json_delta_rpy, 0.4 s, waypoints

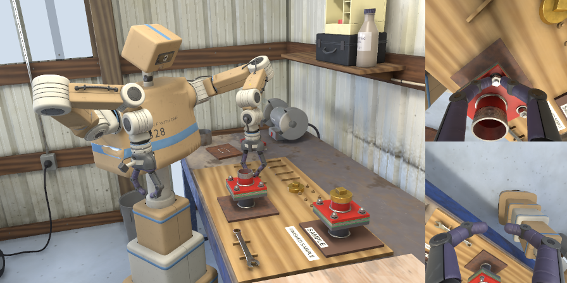R 301 -304 242, 0 1 -100, -100 0 0, 24, tips 0 -21 130, 0 20 130. L 345 209 136, 0 0 -100, 96 27 0, 11, tips 0 14 145, 0 -13 146. Base. Camera 1109 -952 740, -61 73 -32, 78 62 -7

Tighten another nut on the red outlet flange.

{"right": {"position": {"x": -0.1, "y": 0.2, "z": 0.1}, "thumb": {"thumb_x": 0.0, "thumb_y": 0.0, "thumb_z": -0.1}, "index": {"index_x": 0.0, "index_y": 0.1, "index_z": -0.1}}, "left": {"position": {"x": -0.1, "y": -0.1, "z": 0.8}, "rotation": {"roll": 0.0, "pitch": 0.1, "yaw": -10.5}, "grip": 0.00, "thumb": {"thumb_x": 0.0, "thumb_y": -21.8, "thumb_z": -11.5}, "index": {"index_x": 0.0, "index_y": 32.2, "index_z": -19.3}}}
